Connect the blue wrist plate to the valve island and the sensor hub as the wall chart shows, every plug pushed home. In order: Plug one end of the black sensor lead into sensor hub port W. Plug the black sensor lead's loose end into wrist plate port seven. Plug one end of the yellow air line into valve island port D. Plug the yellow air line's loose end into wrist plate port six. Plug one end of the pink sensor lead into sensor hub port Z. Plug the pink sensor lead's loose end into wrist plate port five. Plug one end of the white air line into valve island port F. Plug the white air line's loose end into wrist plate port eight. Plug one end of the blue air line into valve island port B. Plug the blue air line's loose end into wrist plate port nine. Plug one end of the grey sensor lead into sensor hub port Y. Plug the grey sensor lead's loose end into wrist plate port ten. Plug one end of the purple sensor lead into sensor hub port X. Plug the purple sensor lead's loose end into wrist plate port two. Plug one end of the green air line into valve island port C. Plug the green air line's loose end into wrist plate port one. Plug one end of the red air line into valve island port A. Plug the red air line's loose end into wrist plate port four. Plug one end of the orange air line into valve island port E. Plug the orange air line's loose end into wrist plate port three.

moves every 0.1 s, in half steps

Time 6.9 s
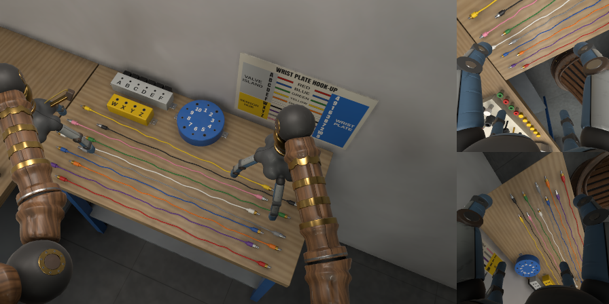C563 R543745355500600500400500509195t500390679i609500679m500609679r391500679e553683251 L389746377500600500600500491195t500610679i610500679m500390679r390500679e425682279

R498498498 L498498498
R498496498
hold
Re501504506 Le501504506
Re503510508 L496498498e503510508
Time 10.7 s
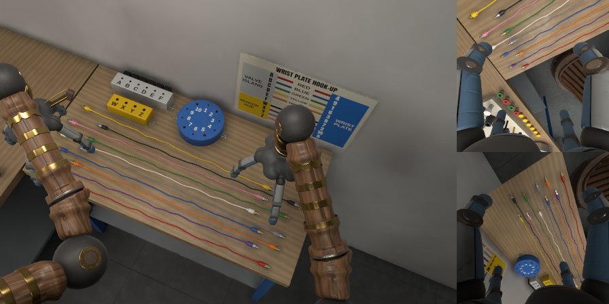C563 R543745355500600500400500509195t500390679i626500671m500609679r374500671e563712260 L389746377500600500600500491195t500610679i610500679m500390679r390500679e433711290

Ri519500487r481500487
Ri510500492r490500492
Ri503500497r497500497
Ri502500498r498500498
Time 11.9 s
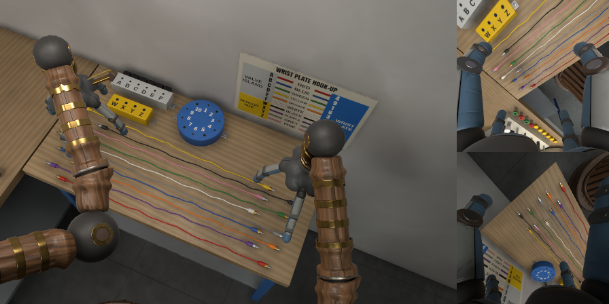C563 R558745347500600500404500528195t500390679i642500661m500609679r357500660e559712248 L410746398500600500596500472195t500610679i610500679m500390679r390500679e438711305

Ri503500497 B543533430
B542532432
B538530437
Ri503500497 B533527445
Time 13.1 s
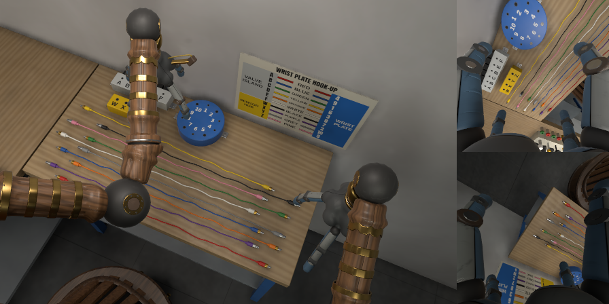C563 R580745323500600500419500559195t500390679i637500665m500609679r357500660e548712231 L459746421500600500581500441195t500610679i610500679m500390679r390500679e452711323

hold
Ri505500496
Ri505500496
Ri505500496
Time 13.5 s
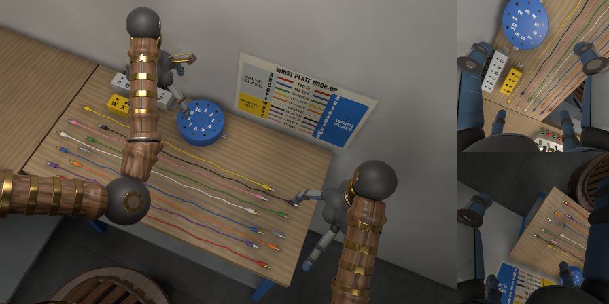C563 R580745324500600500419500559195t500390679i642500661m500609679r357500660e548712232 L458746422500600500581500441195t500610679i610500679m500390679r390500679e451711324

Ri504500496
hold
Ri503500497 L496500502
Ri503500497 L494500503
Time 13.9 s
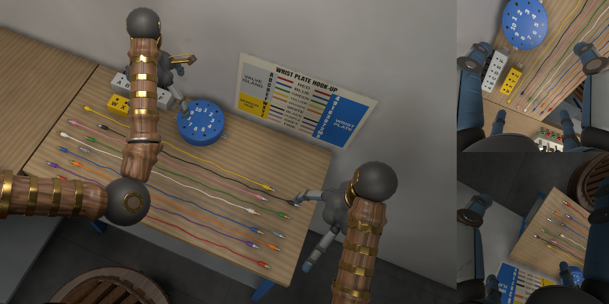C563 R580745324500600500419500559195t500390679i642500661m500609679r357500660e548712232 L458746421500600500581500441195t500610679i610500679m500390679r390500679e451711324

L494498503502500500500
L491498505
Ri503500497 L489498507504500500500
L487498509e491514509
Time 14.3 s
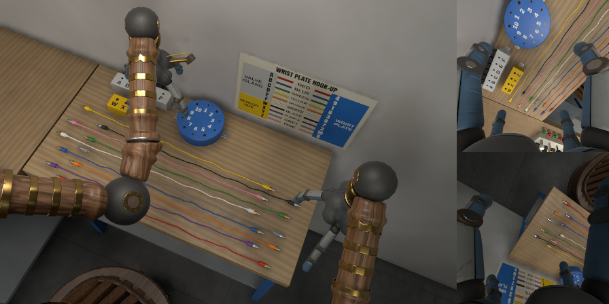C563 R580745324500600500419500559195t500390679i641500662m500609679r357500660e548712232 L457746423499600502581502441195t500610679i610500679m500390679r390500679e451712324

Ri503500497 L487500511504502500500e489516511
Ri503500497 L484500514506502501500e489514509
Ri503500497 L482500514506502501500e489514509
Ri503500497 L480498514506502501500e489516509
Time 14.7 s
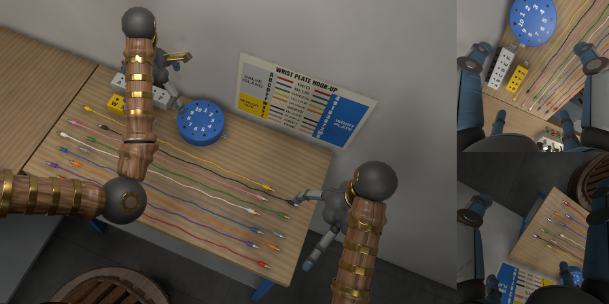C563 R580745324500600500419500559195t500390679i639500663m500609679r357500660e548712232 L454746426499600506580505440195t500610679i610500679m500390679r390500679e448716326

Ri507500494 L480498516508502501500e487520511
L478500516508502501500e483522510
Ri507500493 L476498517508502501500e481522510
Ri503500497 L476498519510502501500e480522512
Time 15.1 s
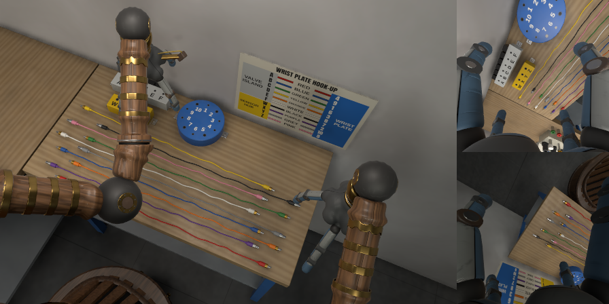C563 R580745324500600500419500559195t500390679i645500659m500609679r357500660e548712232 L450746430498599512579509439195t500610679i610500679m500390679r390500679e444721328

Ri502500498 L476500519510504501500e478524512
Ri503500498 L474498519510504501500e477526511
Ri504500496 L474498519510504501500e475528511
Ri502500498 L474498519512504503500e472530513
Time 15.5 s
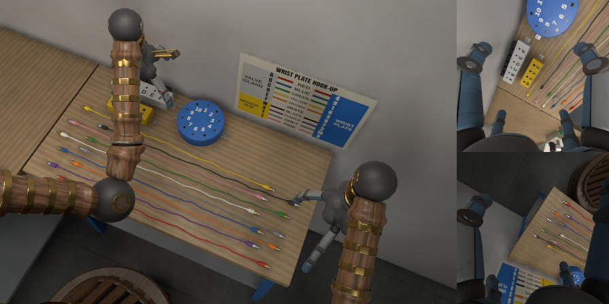C563 R580745324500600500419500559195t500390679i645500658m500609679r357500660e548712232 L445746435497598519577515438195t500610679i610500679m500390679r390500679e439727330

L472498519512506503500e471530511
L472498517512508503500e469530510
L472500517512508503500e467532510
L472500515512508503500e465532510
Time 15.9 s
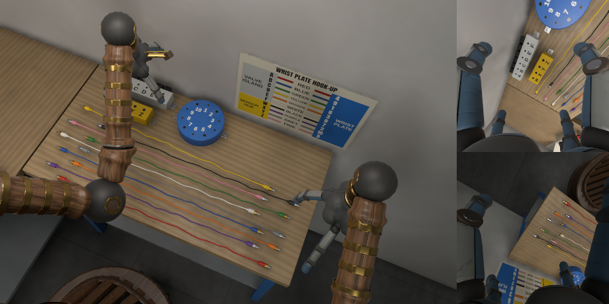C563 R580745324500600500419500559195t500390679i646500657m500609679r357500660e548712232 L439745439495596528573523436195t500610679i610500679m500390679r390500679e432734332

L474498513512508503500e461532509
L474500513512510503500e459532509
L477502511512512503500e457532509
L479500510512514503500e455532509
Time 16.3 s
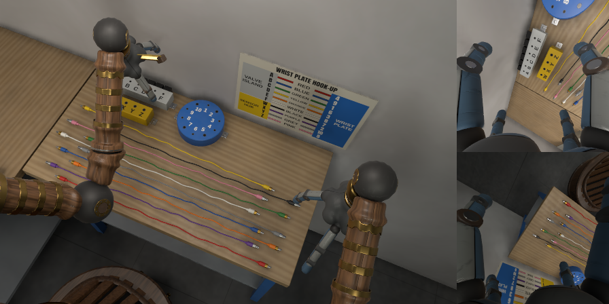C563 R580745324500600500419500559195t500390679i646500657m500609679r357500660e548712232 L435745442494593536568530433195t500610679i610500679m500390679r390500679e422742334

L479502506510516503500e453532507
L483504504510518501500e449532506
L488504501510522501500e447532506
L495502495508528499500e445530506
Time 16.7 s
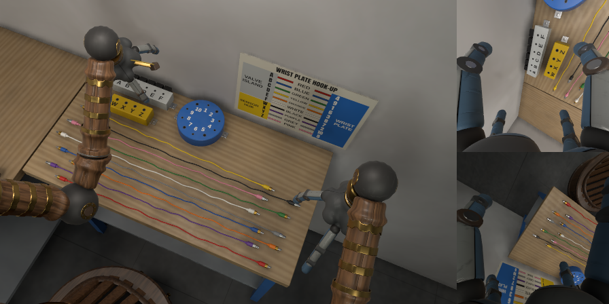C563 R580745324500600500419500559195t500390679i646500657m500609679r357500660e548712232 L432746444498589545556538426195t500610679i610500679m500390679r390500679e410749335

L505502493506534497500e443528505
L514502488507538495500e445524506
L522498480505542491500e451522504
L531492477503544488500e461516507
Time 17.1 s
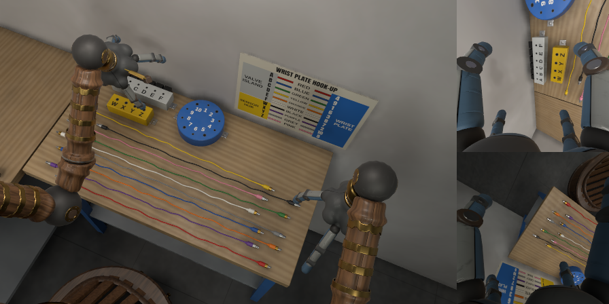C563 R580745324500600500419500559195t500390679i646500657m500609679r357500660e548712232 L436746441514587547534541415195t500610679i610500679m500390679r390500679e398755336

L539488474503546490500e467510510
L550482468505550489500e473508511
L563474463507554489500e480504514
L577470463509554491500e487500521
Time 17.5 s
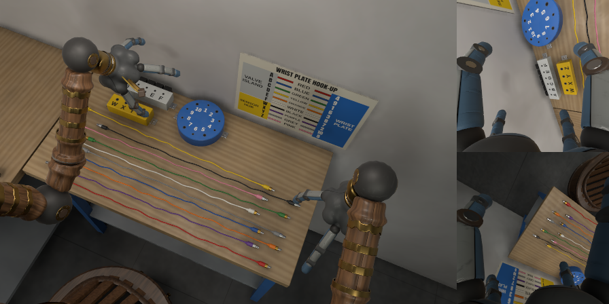C563 R580745324500600500419500559195t500390679i646500657m500609679r357500660e548712232 L449742434537583541503543410195t500610679i610500679m500390679r390500679e391757338

L582470467511548491500e497494526
L582470471511544493500e503492527
L582472473513540495500e507488529
L579474475512536497500e508486531
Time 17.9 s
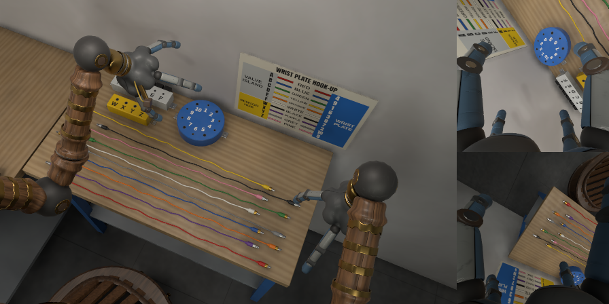C563 R580745324500600500419500559195t500390679i646500657m500609679r357500660e549712232 L468736426552579533475551418195t500610679i610500679m500390679r390500679e391756343

L575476477514534500500e510486533
L572478474514534500500e508486535
L568482472514532502500e504486535
L564488471514532502500e502486534
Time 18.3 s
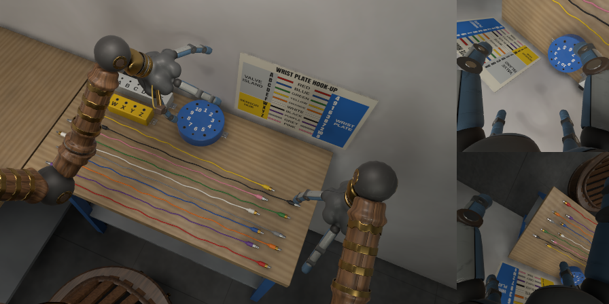C563 R580745324500600500419500559195t500390679i646500657m500609679r357500660e549712232 L485732420558577527454559433195t500610679i610500679m500390679r390500679e392753350

L558494469514532504500e500486534
L554498468514532504500e498486536
L548506467513532506500e496486536
L542512467513532506500e494486536
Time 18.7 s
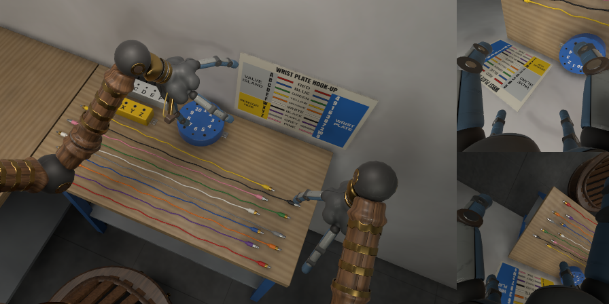C563 R580745324500600500419500559195t500390679i646500657m500609679r357500660e548712232 L498733413561577521437562453195t500610679i610500679m500390679r390500679e392750357

L538518466511532507500e492486535
L532524468511530507500e490484535
L526532469511528509500e486486535
L520540470509528511500e486486535
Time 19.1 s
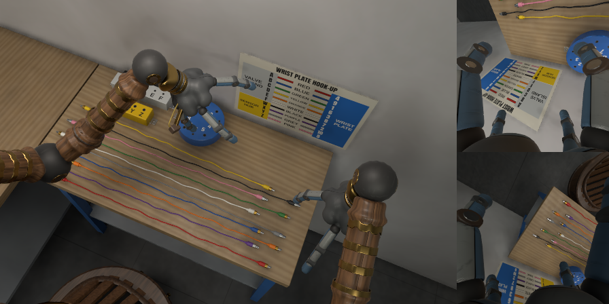C563 R580745324500600500419500559195t500390679i646500657m500609679r357500660e548712232 L506739405559580514424560475195t500610679i610500679m500390679r390500679e389748364

L513544471509528511500e484486534
L507550473509528511500e482486534
L503550476509528511500e479484538
L499544478509528511500e479480542
